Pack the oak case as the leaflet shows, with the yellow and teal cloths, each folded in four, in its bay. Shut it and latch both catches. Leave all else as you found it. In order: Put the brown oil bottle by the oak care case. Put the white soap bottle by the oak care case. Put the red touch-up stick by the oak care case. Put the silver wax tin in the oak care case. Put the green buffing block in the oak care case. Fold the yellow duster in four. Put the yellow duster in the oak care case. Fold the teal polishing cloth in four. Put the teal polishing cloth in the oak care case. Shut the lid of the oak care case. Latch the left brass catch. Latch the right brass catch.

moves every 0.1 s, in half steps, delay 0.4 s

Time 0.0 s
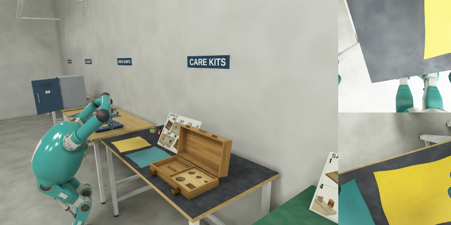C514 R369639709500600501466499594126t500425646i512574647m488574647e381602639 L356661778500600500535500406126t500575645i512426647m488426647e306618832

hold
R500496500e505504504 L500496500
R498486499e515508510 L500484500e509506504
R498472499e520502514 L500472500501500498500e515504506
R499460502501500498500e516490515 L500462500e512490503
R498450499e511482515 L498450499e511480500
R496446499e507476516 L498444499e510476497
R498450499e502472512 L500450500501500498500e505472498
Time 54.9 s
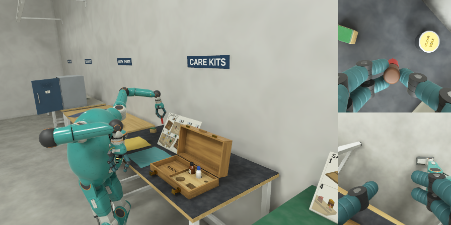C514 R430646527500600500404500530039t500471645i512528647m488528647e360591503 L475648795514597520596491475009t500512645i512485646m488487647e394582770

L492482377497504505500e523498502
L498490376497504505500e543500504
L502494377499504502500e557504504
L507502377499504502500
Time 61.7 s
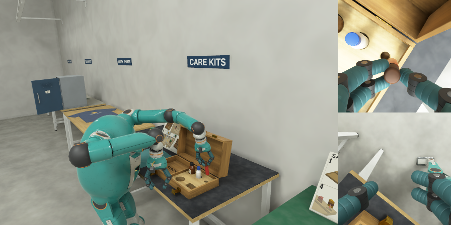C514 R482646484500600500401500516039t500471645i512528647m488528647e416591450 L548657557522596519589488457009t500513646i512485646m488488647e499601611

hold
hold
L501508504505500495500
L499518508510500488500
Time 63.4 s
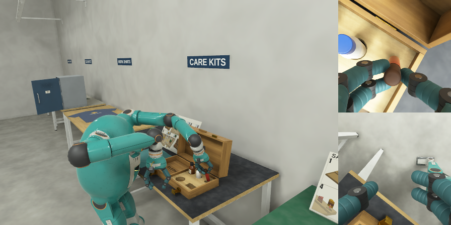C514 R481646484500600500401500516039t500471645i512528647m488528647e416591450 L548670559530592526587485454008t500513645i512486645m488490644e499607611

L498460498
L496472499
L498492500
hold
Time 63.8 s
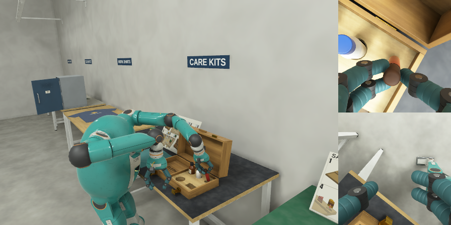C514 R482647484500600500401500516039t500471645i512528647m488528647e416591450 L548669559529592526588486454008t500513645i512486646m488490645e500607611

hold
hold
hold
hold
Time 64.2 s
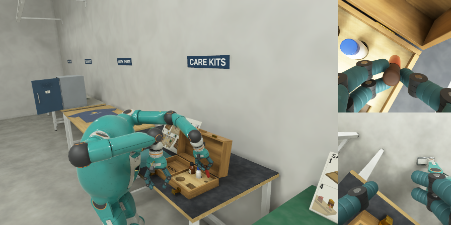C514 R482646484500600500401500516039t500471645i512528647m488528647e416591450 L548664559529592526588485454008t500513645i512485646m488490645e500604611

L498502500
hold
hold
hold
L502502500506500499500
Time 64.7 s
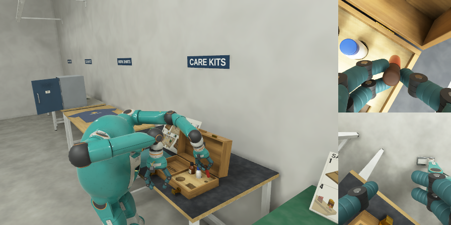C514 R482646484500600500401500516039t500471645i512528647m488528647e416591450 L548664559529592526588485454008t500513645i512485646m488490645e500604611

L506502501514500498500
L506502499520500497500
L506502501524500497500t500490497m500507498
L506502501522502497500
L504502501516502498500
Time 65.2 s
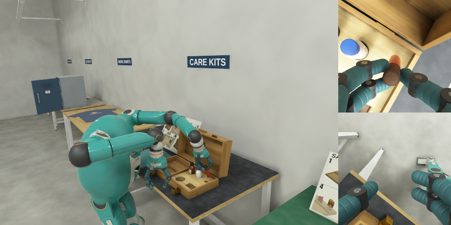C514 R482646484500600500401500516039t500471645i512528647m488528647e416591450 L548664559529592528588486454008t500513645i512485646m488490645e499604610

hold
hold
hold
hold
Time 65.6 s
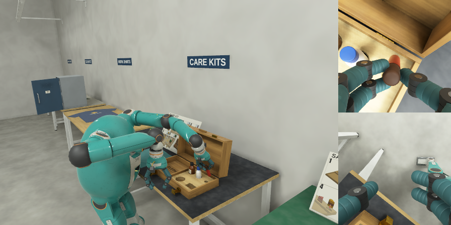C514 R482646484500600500401500516039t500471645i512528647m488528647e416591450 L549664560531586541587491452008t500513645i512485646m488490646e493607600

L500514498
L498528498
L498530498
L500526498
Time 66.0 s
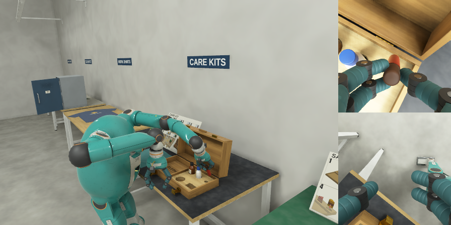C514 R482646484500600500401500516039t500471645i512528647m488528647e416591450 L550664560532584544587492451008t500513645i512485646m488490646e492607598

L500530500
L498534500
L500524500
L502512502t500491496i500507498m500508496
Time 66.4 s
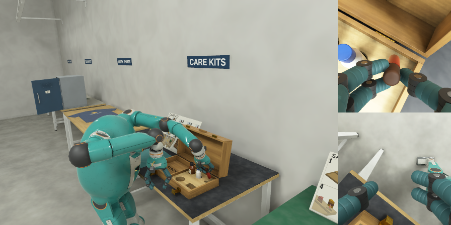C514 R482646484500600500401500516039t500471645i512528647m488528647e416591450 L549669559532584544587492451008t500513645i512485646m488490646e492610597

L505508505
hold
L505504505
L505490503
